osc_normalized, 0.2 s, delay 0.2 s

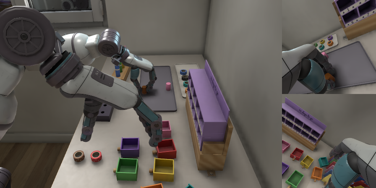R 684 -154 228, 0 0 -100, 100 0 0, 119, tips 21 -14 152, 30 130 154, 6 130 155. L 724 340 38, 4 2 -100, -96 -28 -4, 14, tips 21 -39 153, 34 -73 155, 9 -75 154. Base. Camera 752 -498 554, -4 83 -55, 100 2 -4

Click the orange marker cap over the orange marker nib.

[0.000, 0.000, 0.000, 0.000, 0.000, 0.000, -1.00, 0.000, 0.000, 0.000, 0.000, 0.000, 0.000, 0.000, 0.000, 0.000, -0.082, 0.202, 0.139, 0.000, 0.000, 0.000, 1.00, 0.000, 0.000, 0.000, -0.002, 0.006, -0.001, 0.000, 0.000, 0.000, 0.000, 0.000, 0.000]
